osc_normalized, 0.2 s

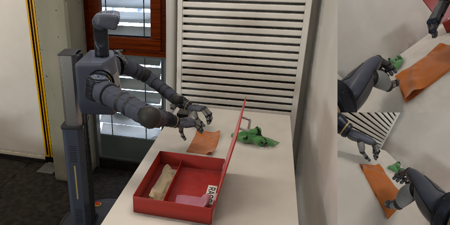R 499 -37 880, 32 27 -91, 82 40 41, 69, tips 15 5 124, 21 89 126, 4 89 126, -13 90 122, -27 91 108. L 579 156 857, 50 -33 -80, -73 34 -60, 17, tips 15 -31 124, 21 -63 125, 4 -63 125, -12 -64 121, -28 -66 109. Base. Camera 482 -1881 1747, -5 92 -38, 100 6 0

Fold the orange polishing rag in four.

[0.064, 0.048, -0.002, -0.057, 0.045, 0.178, -0.45, 0.000, 0.000, 0.000, 0.000, 0.000, 0.000, 0.000, 0.000, 0.000, 0.000, 0.000, 0.000, 0.000, 0.000, 0.000, 0.047, -0.012, -0.009, 0.010, -0.006, -0.024, 0.63, 0.000, 0.000, 0.000, 0.000, 0.000, 0.000, 0.000, 0.000, 0.000, 0.000, 0.000, 0.000, 0.000, 0.000, 0.000, 0.000, 0.000, 0.000]
